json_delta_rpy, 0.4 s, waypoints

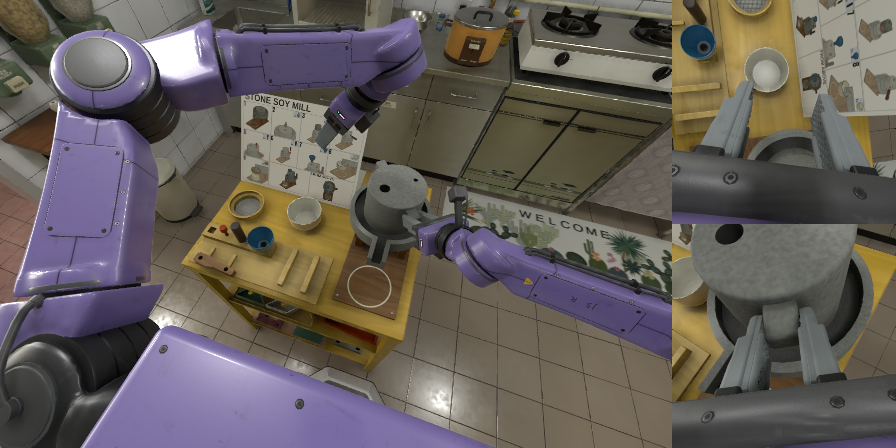R 513 -38 214, 65 49 -59, 60 -80 0, 27. L 561 178 364, 16 51 -84, 96 -29 1, 50. Base. Head 18 56. Camera 119 22 723, 53 17 -83, 31 -95 0

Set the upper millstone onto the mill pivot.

{"right": {"position": {"x": -15.9, "y": 32.4, "z": 4.2}, "rotation": {"roll": 0.6, "pitch": -0.7, "yaw": -21.8}, "grip": 0.00}, "left": {"position": {"x": -75.6, "y": 93.6, "z": -34.3}, "rotation": {"roll": -0.6, "pitch": 0.6, "yaw": 4.9}}, "base": {"forward": 0.1, "left": 0.0, "turn_left": 0.0}, "head": {"pan": -0.1, "tilt": 0.0}}
